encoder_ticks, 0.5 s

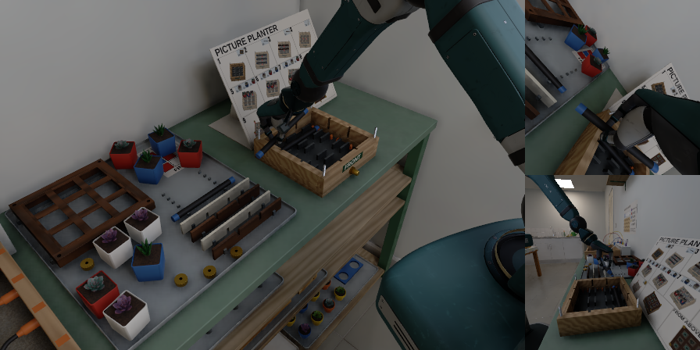R joints -12 47 98 -4 -18, 675 133 116, 11 -17 -98, 89 45 2, 3, tips 15 34 125, 16 59 125, 7 45 63. Torso joints 701. Base. Camera -133 456 730, 72 -26 -65, -34 -94 -1
1913,2584,3159,2000,1838,3,15,34,125,16,59,125,7,45,63,701,0,0,2048

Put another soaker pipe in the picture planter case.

2010,2579,3176,1976,1729,0,17,51,119,19,43,119,7,44,63,701,0,0,2048
